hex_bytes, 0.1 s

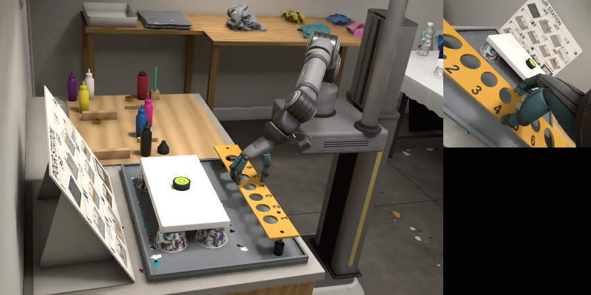R 139 659 1144, 0 100 -1, -96 -1 -28, 53, tips 12 8 105, 18 73 105, 4 75 105. Base. Camera 741, 5 45 89, 100 -10 0

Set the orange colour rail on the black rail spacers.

8037FC820800800800851800800800800800800800800800800800800
